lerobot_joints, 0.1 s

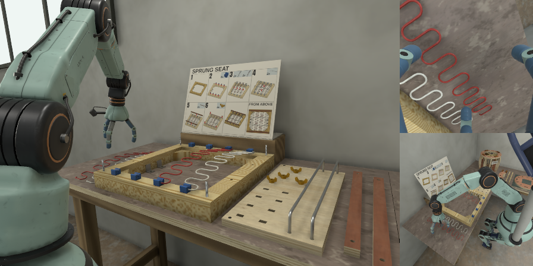R joints -39 34 77 3 53 7, 444 413 83, 0 20 -98, 87 48 10, 125, tips 0 -70 146, 61 35 147, -61 35 146. Torso joints 152. Base. Camera -200 -458 283, 81 56 -18, 56 -83 -4
{"j1.pos": -38.8, "j2.pos": 34.1, "j3.pos": 76.5, "j4.pos": 2.5, "j5.pos": 53.5, "j6.pos": 7.3, "grip.pos": 88, "thumb_x.pos": 0.0, "thumb_y.pos": -70.2, "thumb_z.pos": 146.4, "index_x.pos": 61.2, "index_y.pos": 35.3, "index_z.pos": 146.7, "middle_x.pos": -61.4, "middle_y.pos": 35.0, "middle_z.pos": 146.3, "t1.pos": 151.7, "forward.pos": 0.0, "left.pos": 0.0, "turn_left.pos": 0.0}

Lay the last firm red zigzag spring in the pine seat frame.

{"j1.pos": -38.4, "j2.pos": 36.0, "j3.pos": 78.2, "j4.pos": 3.5, "j5.pos": 49.5, "j6.pos": 5.6, "grip.pos": 88, "thumb_x.pos": 0.0, "thumb_y.pos": -70.2, "thumb_z.pos": 146.5, "index_x.pos": 61.1, "index_y.pos": 34.8, "index_z.pos": 146.6, "middle_x.pos": -61.3, "middle_y.pos": 34.9, "middle_z.pos": 146.3, "t1.pos": 151.7, "forward.pos": 0.2, "left.pos": 0.0, "turn_left.pos": 0.0}
